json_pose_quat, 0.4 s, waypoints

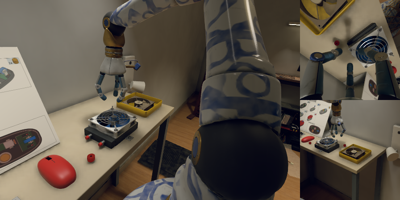R 418 -296 107, 0 0 -100, -21 98 0, 47, tips 0 -31 147, 27 16 147, -28 16 147. Base. Camera 132 204 342, 25 -89 -38, -94 -31 11
{"arm": {"position": [0.418, -0.296, 0.107], "rotation": [0.002, 0.105, -0.994, -0.001], "gripper": 0.047, "thumb": [0.000, -0.031, 0.147], "index": [0.027, 0.016, 0.147], "middle": [-0.028, 0.016, 0.147]}, "base": [0.000, 0.000, 0.000]}

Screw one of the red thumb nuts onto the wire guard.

{"arm": {"position": [0.443, -0.333, 0.095], "rotation": [-0.002, 0.209, -0.978, 0.003], "gripper": 0.033, "thumb": [0.000, -0.023, 0.145], "index": [0.020, 0.011, 0.145], "middle": [-0.020, 0.011, 0.146]}}
